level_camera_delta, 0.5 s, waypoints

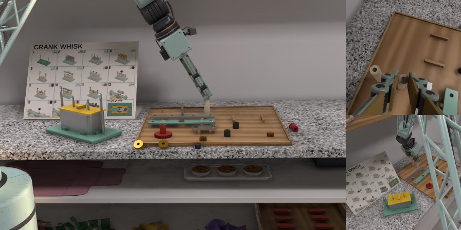R 99 393 1701, 50 87 5, 10 0 -99, 20. Base. Camera 492, -1 27 96, 100 3 0

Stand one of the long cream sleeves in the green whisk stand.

R500487500500500500480 B500500500
